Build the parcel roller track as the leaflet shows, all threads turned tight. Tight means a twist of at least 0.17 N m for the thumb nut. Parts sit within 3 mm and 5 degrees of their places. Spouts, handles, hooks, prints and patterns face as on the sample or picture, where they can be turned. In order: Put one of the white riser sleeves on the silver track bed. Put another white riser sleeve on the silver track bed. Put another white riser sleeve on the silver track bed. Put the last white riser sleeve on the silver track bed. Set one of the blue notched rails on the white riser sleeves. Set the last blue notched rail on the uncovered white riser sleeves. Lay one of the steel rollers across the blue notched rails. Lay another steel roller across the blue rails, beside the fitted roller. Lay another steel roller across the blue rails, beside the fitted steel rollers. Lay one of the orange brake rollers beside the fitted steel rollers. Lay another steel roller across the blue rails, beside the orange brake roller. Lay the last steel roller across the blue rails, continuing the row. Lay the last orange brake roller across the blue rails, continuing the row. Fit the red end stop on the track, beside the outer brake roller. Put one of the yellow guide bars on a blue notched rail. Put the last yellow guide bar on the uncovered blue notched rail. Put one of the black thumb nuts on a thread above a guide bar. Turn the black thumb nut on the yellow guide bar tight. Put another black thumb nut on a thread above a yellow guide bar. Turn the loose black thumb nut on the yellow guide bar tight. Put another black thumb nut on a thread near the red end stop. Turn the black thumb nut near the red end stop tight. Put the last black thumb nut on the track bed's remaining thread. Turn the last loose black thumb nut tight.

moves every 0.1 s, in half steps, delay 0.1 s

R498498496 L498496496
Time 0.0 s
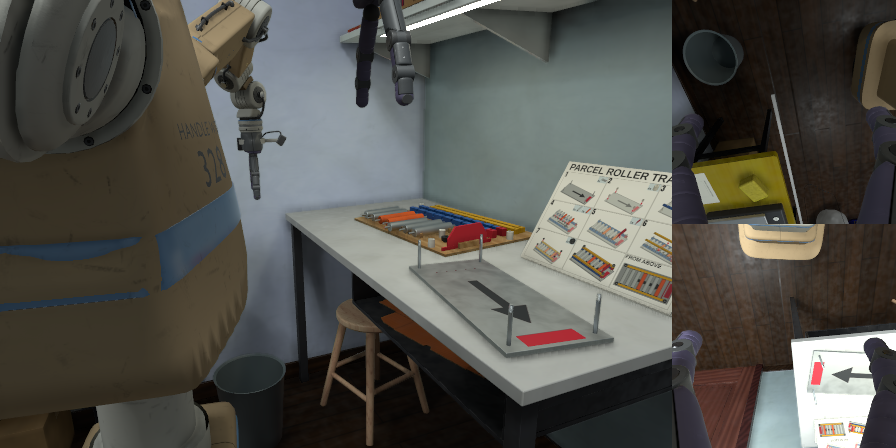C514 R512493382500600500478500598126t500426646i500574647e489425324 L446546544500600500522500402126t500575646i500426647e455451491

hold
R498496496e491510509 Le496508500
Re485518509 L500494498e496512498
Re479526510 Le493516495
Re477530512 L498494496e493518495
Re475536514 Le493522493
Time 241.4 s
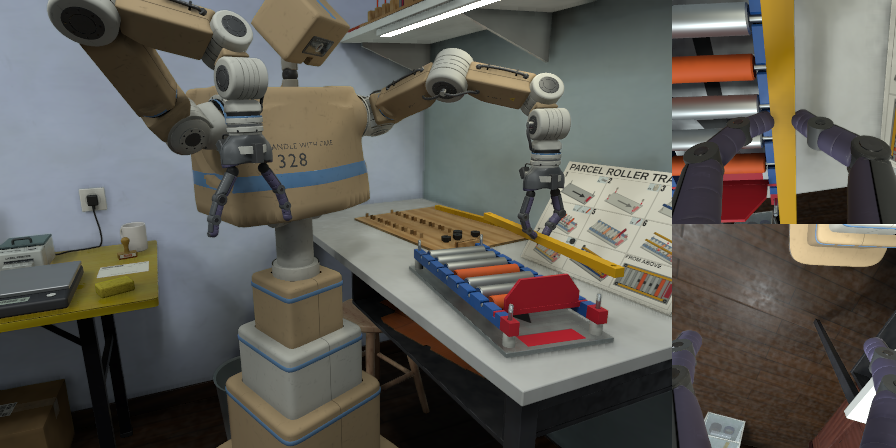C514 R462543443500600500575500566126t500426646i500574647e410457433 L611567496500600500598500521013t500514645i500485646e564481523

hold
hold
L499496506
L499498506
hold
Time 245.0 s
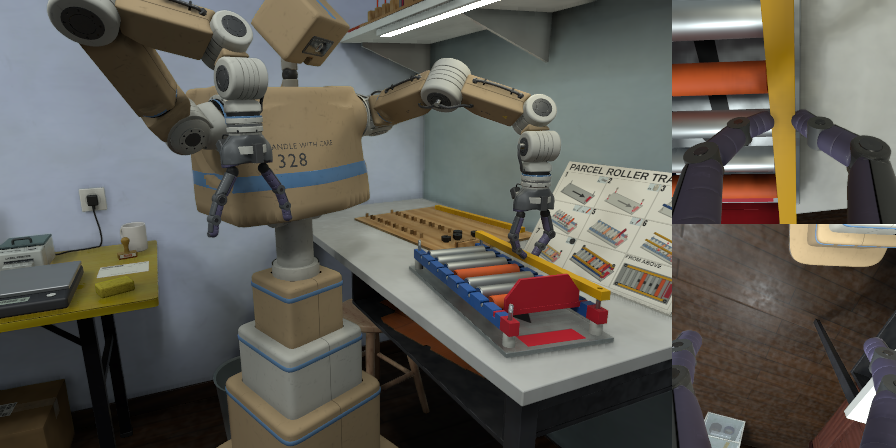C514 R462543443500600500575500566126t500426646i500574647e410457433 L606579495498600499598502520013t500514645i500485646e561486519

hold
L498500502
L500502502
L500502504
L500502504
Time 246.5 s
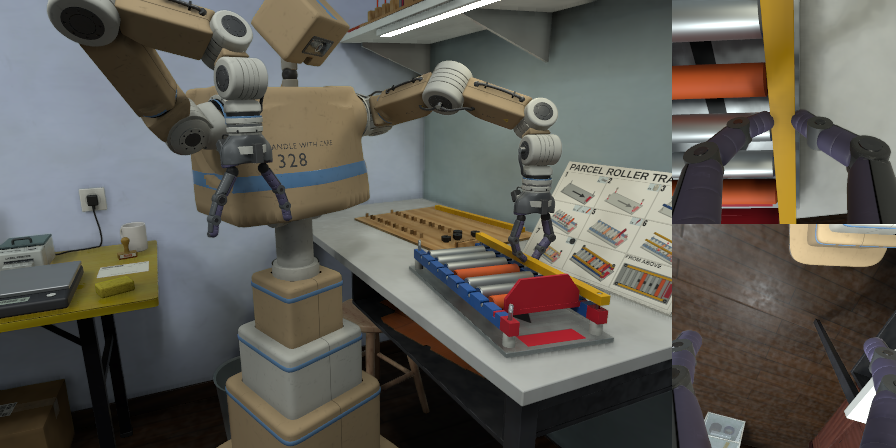C514 R462543443500600500575500566126t500426646i500574647e410457433 L606580495498600499598502520013t500514645i500485646e562487519

L496500502
L500502502
L500506502
L500508502
L498506502
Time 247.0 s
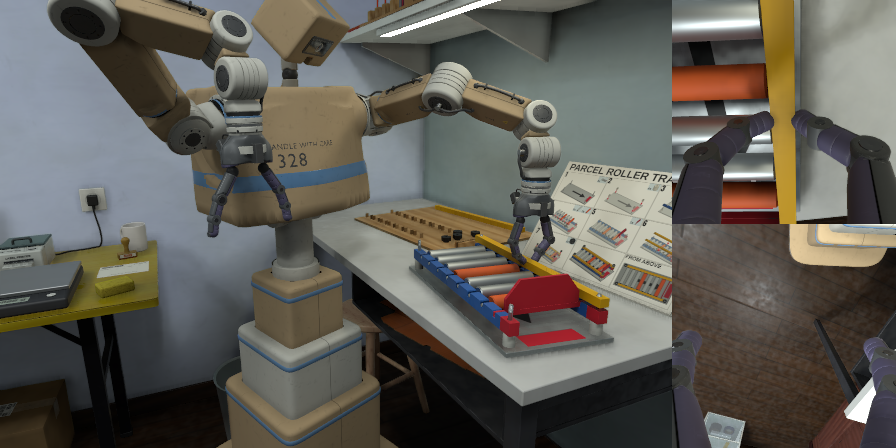C514 R462543443500600500575500566126t500426646i500574647e410457433 L606582495498600499598502520013t500514645i500485646e562488519

hold
hold
hold
L500498504t500486494i500522490
L500500504t500501500i500501500
L498500502t500502500i500498500
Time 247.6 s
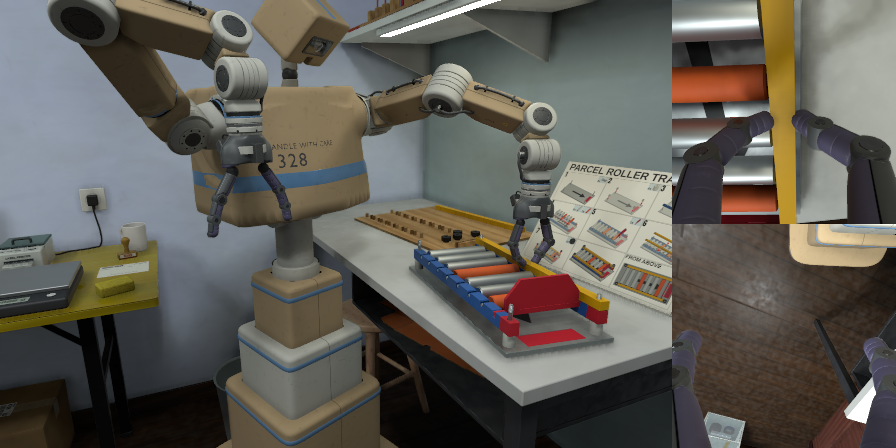C514 R462543443500600500575500566126t500426646i500574647e410457433 L606583495498600499598502520014t500515645i500485646e562489519

Lt500504500i500496500
Lt500505500i500495500
Lt500506500i500495500
Lt500504500i500497500
L498496504
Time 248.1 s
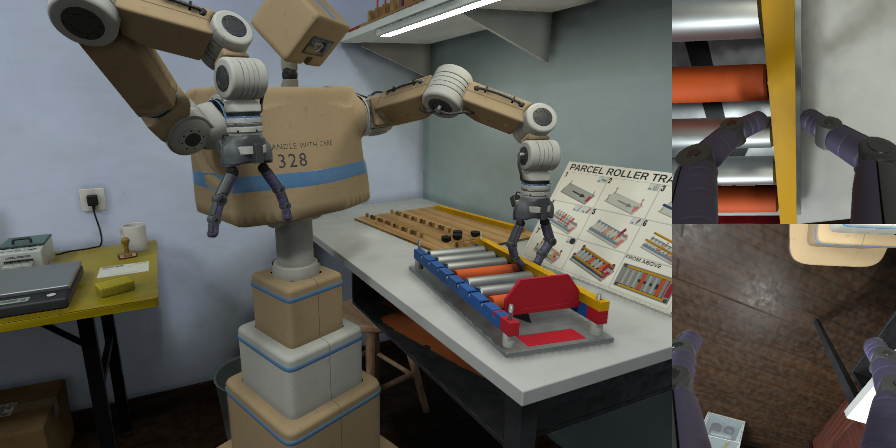C514 R462543443500600500575500566126t500426646i500574647e410457433 L606583495498600499598502520027t500522646i500479646e562489519

L498484504
L498470504
L499452512
L500438524
L504440546500498498500
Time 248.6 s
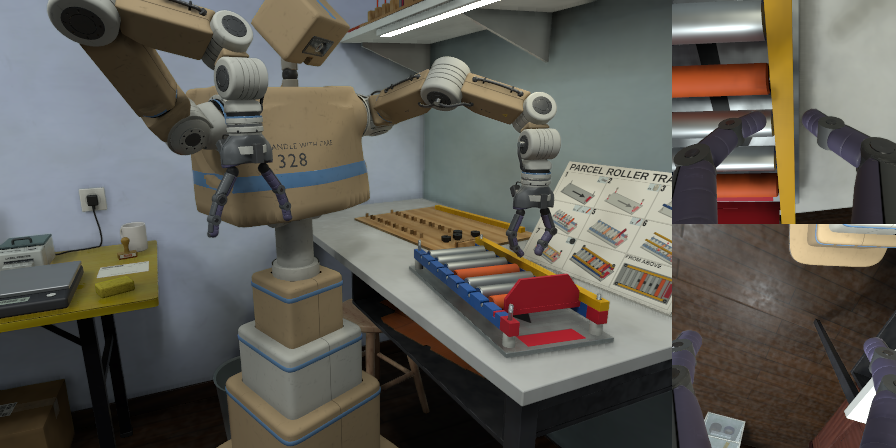C514 R462543443500600500575500566126t500426646i500574647e410457433 L606576496498600499598502520028t500523646i500478646e561485519

L506450568502496498500
L508466588502496498500
L509484602502496498500
L510494608502496498500
L512496611502496496500
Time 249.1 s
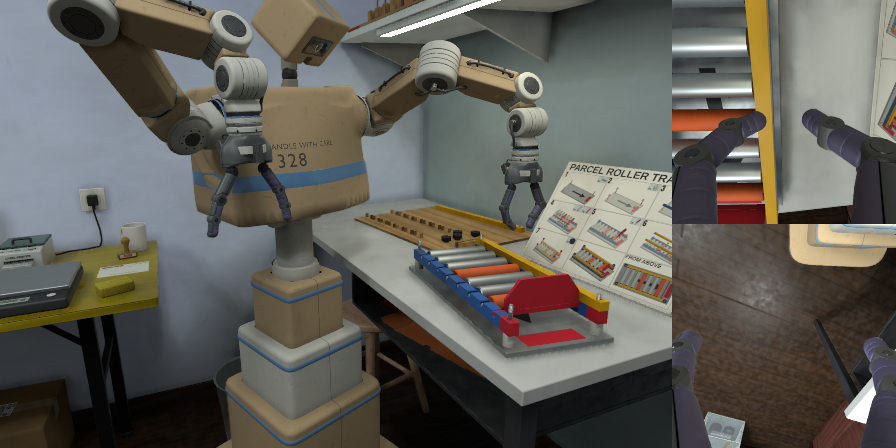C514 R462543443500600500575500566126t500426646i500574647e410457433 L608567517501600499597499524028t500523646i500478646e557477520

L512498611502496496500
L510500610504496498500
L512498611504494498500
L512498609504494496500e539494529
L510498610504496496500
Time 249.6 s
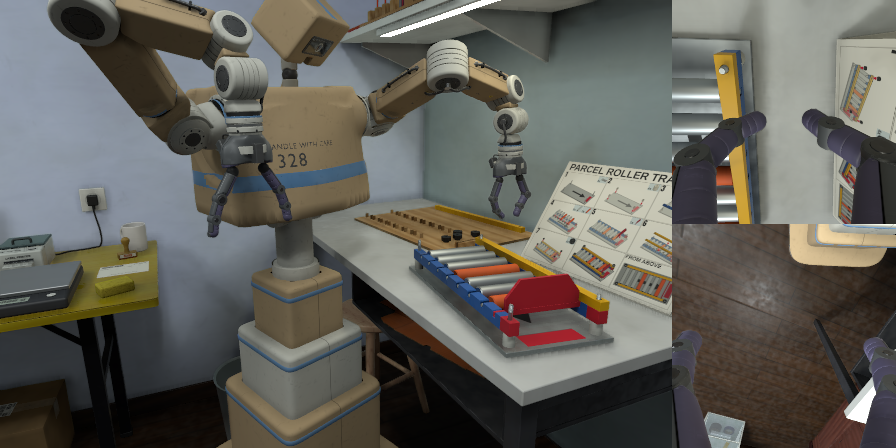C514 R462543443500600500575500566126t500426646i500574647e410457433 L612567547504600500596496528028t500523646i500478646e563476524

L510498610502496496500
L510498612502496496500
L512498607502494496500
L512498607504494498500
L510498608504496498500
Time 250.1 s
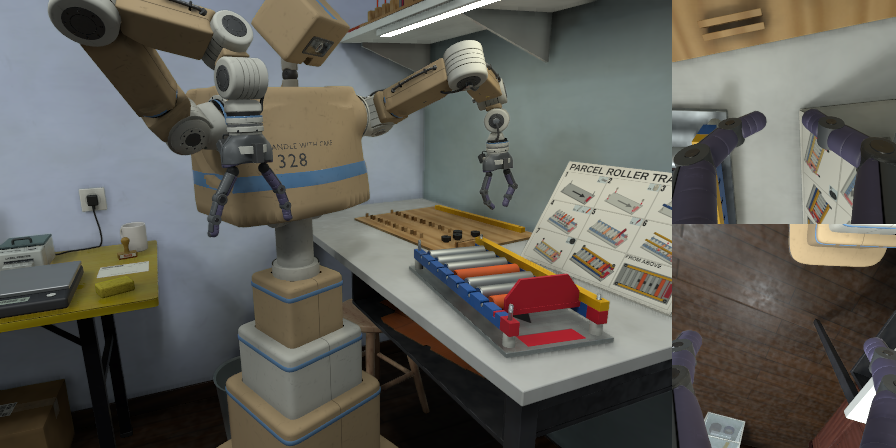C514 R462543443500600500575500566126t500426646i500574647e410457433 L615567576508600501594492532028t500523646i500478646e576475536

L510498608502496496500
L510496610501496494500
L510496610504494496500
L509498606504494496500
L509498606502496496500
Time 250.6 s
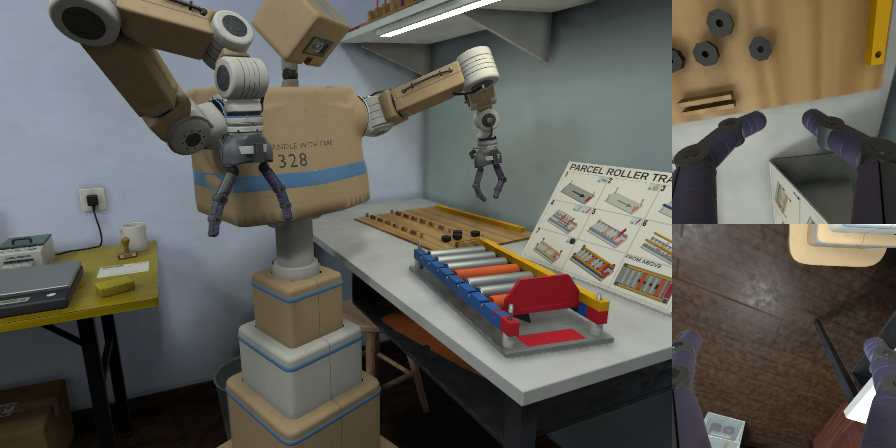C514 R462543443500600500575500566126t500426646i500574647e410457433 L618567605511599504593489536028t500523646i500478646e589476556

L510496608502496496500
L510496608504496496500
L510496608504494496500
L509496604501494494500
L509498604501496494500
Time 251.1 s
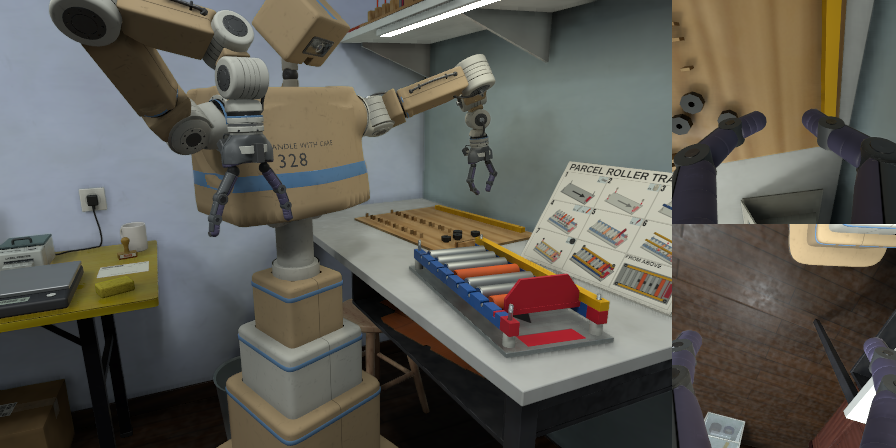C514 R462543443500600500575500566126t500426646i500574647e410457433 L622567634514599506590485540028t500523646i500478646e595478581

L509498604504496496500
L509500604504496496500
L509514596503496494500
L507530582501496494500
L505544560502496496500
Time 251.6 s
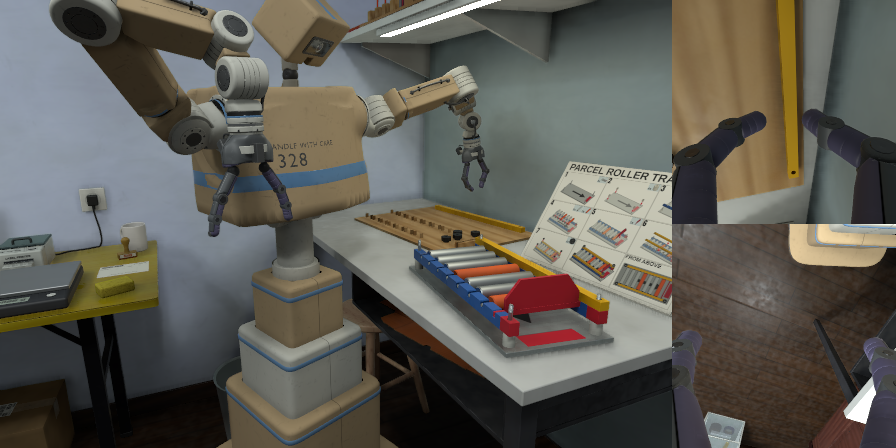C514 R462543443500600500575500566126t500426646i500574647e410457433 L625570661517598508589482543028t500523646i500478646e592483607

L503552538
L501542516
L498528504
L498512500
L498504500
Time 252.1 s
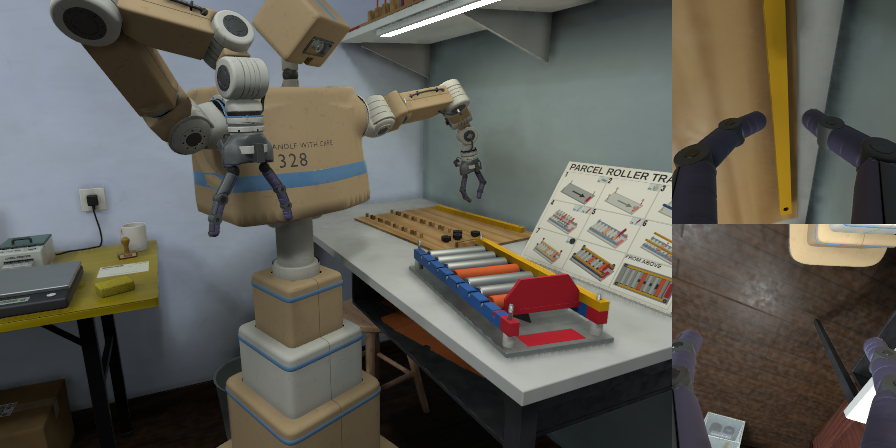C514 R462543443500600500575500566126t500426646i500574647e410457433 L626581668518598508588481544028t500523646i500478646e588492618

hold
hold
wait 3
L496494496
hold
hold
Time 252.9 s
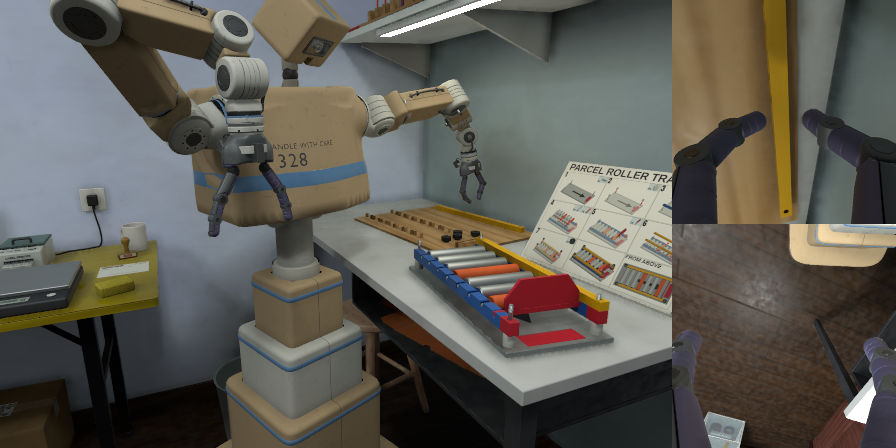C514 R462543443500600500575500566126t500426646i500574647e410457433 L626581668518598509588480544028t500523646i500478646e589492618

hold
L498508500
L498518500
L496532502502500500500
L496542502
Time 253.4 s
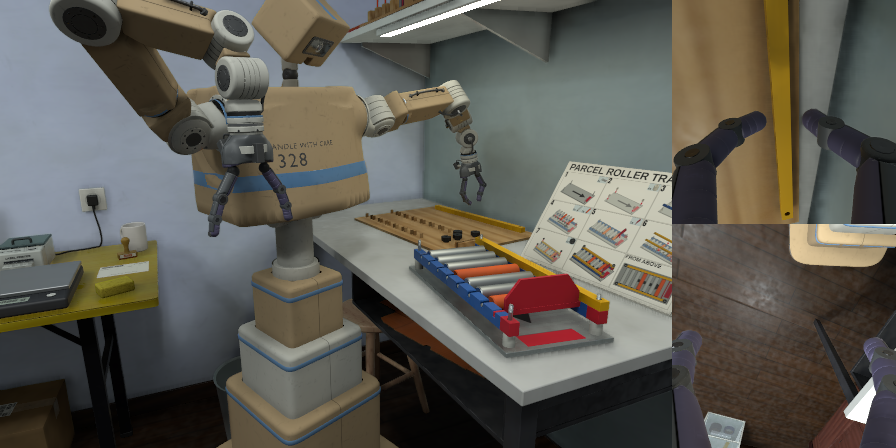C514 R462543443500600500575500566126t500426646i500574647e410457433 L626583668518598509588480544028t500523646i500478646e589493618

L498542500
L498536500
L496526500
L498516500
L498510500
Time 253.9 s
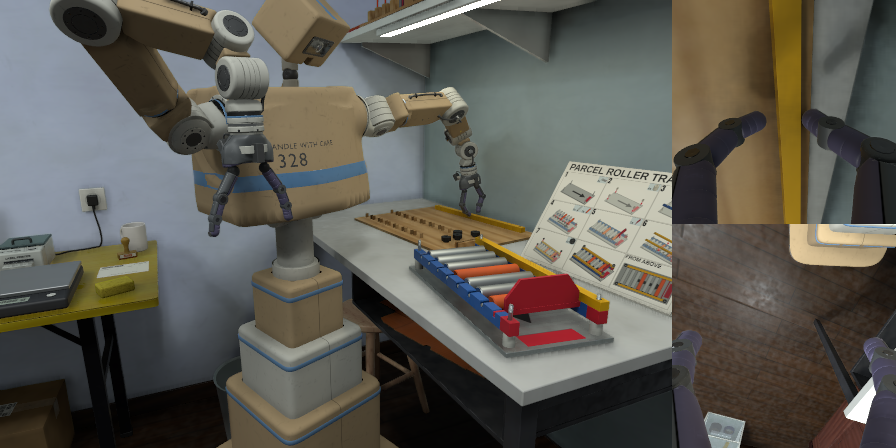C514 R462543443500600500575500566126t500426646i500574647e410457433 L626594668518598509588480544028t500523646i500478646e588498620

L496504498
L494500497498500502500
L490498495
L481496494497500506500t500499501
L475494490495500510500
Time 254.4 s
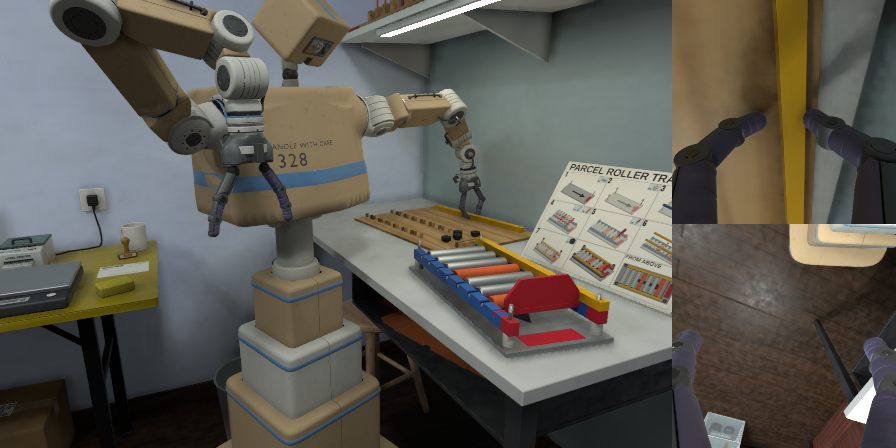C514 R462543443500600500575500566126t500426646i500574647e410457433 L625596668517598509588481544029t500523646i500478646e588499621

L471494487493500513500
L469496487493500513500
L469496485493500513500
L469494485493500513500
L475494490495500510500
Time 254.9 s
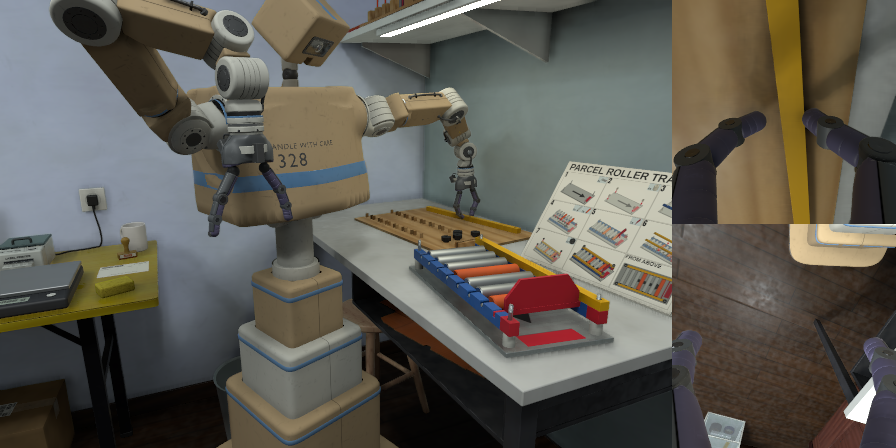C514 R462543443500600500575500566126t500426646i500574647e410457433 L618596664506600503589493545028t500523647i500478646e588498620

L481494494497500508500t500499499
L494492499
L504490504498500502500
L506492503
L502494502t500501500
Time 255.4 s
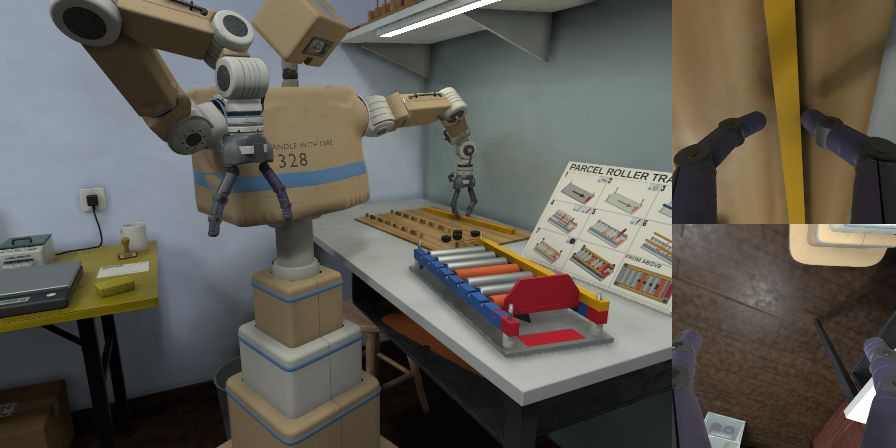C514 R462543443500600500575500566126t500426646i500574647e410457433 L615594663500600501589500545027t500522646i500478646e587498621

hold
hold
hold
L498502500500496500500
L498510500500492500500
L496512500500492498500
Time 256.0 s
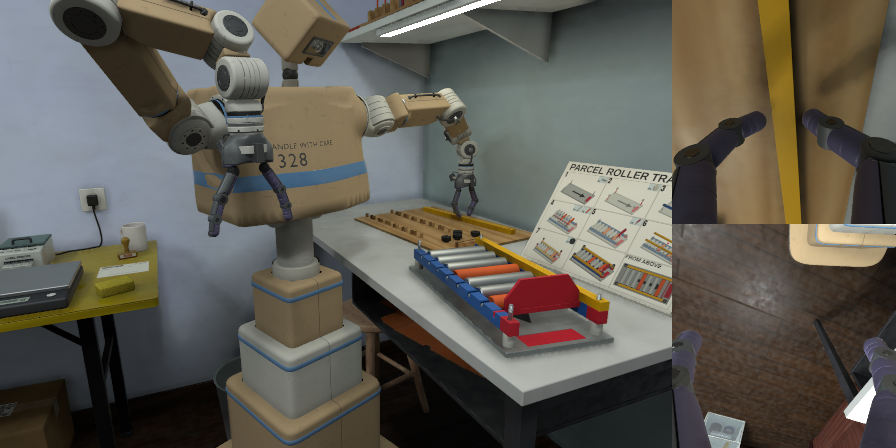C514 R462543443500600500575500566126t500426646i500574647e410457433 L616594663500600500589500546028t500523646i500478646e587499622

L496512500t500496500i500504500
L498508500
L498504500t500496500i500504500
Lt500496500i500504500
L498498500t500496500i500504500
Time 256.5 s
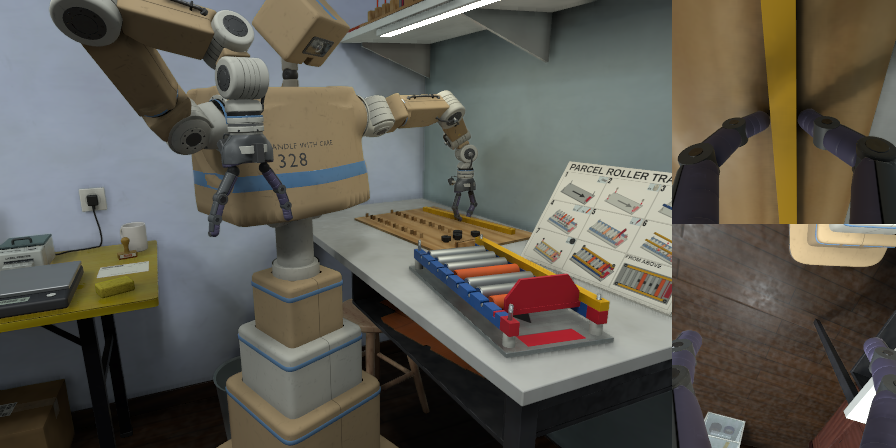C514 R462543443500600500575500566126t500426646i500574647e410457433 L616598663500600500587500549021t500519646i500481646e586500623

L498498500t500496500i500504500
Lt500496499i500507498
Lt500485493i500523489
Lt500475487i500536479
Lt500473484i500539475
Lt500473485
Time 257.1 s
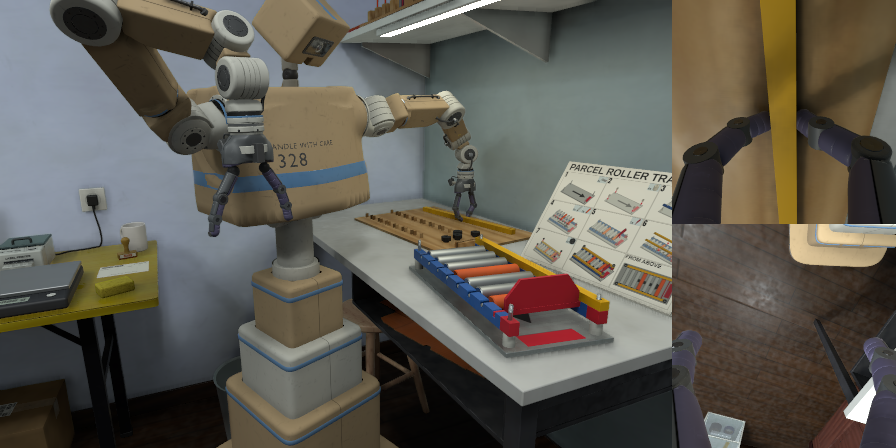C514 R462543443500600500575500566126t500426646i500574647e410457433 L616598663500600500587500549013t500515645i500485646e586500623

L496490500
L496478500i500539476
L498458498
L498440498
L496422498
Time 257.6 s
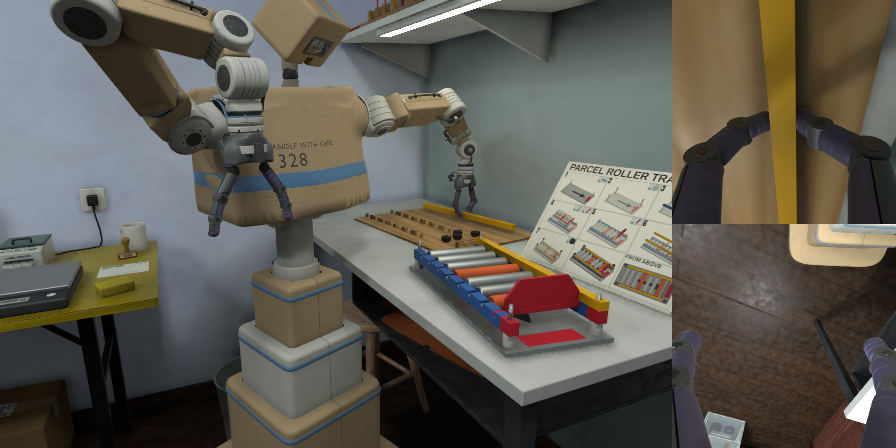C514 R462543443500600500575500566126t500426646i500574647e410457433 L616593663501600500587499549013t500514645i500485646e587498622

L491406495500502500500
L484406483500504500500
L475418466500506502500
L465438449500510502500e516444434
L454460434498514502500e517452422
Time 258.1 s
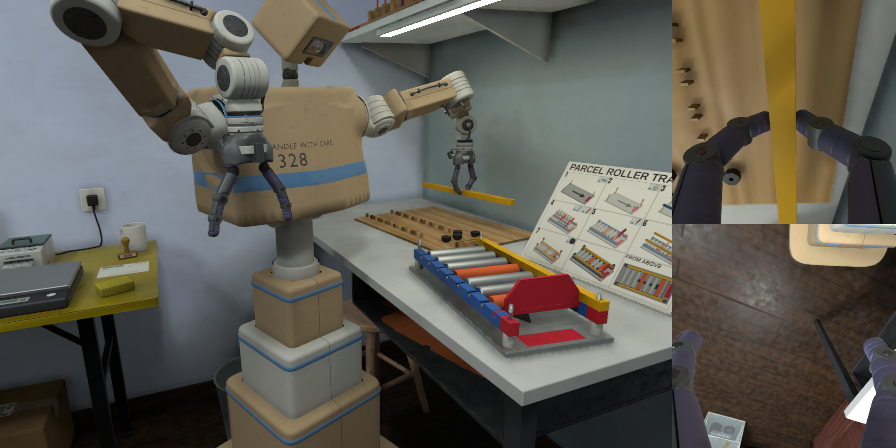C514 R462543443500600500575500566126t500426646i500574647e410457433 L612571658501600501589499546013t500514645i500485646e590486612

L450478430498516500500e515468422
L454492436498514500500e510478433
L461498447498510502500e504480449
L471498462498508502500e503488464
L482498478500506502500e502496478
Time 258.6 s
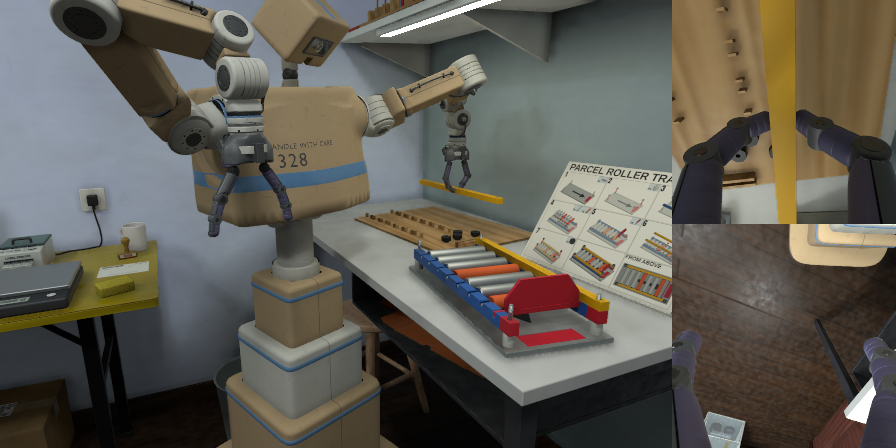C514 R462543443500600500575500566126t500426646i500574647e410457433 L602567642501600500594499535013t500514645i500485646e593477594

L491498493
hold
L496496500
hold
B501499500
